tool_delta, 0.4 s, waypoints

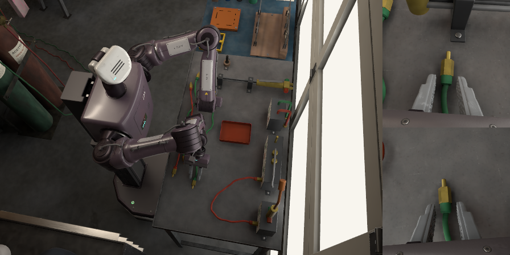R -82 1470 485, -14 79 -59, -97 -1 23, 29. L 17 1471 907, 14 80 58, 97 0 -24, 29. Base. Camera 1493, -6 89 45, 100 7 0

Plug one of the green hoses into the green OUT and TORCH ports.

R497500505500500500500 L497500505499500501500 B500500500
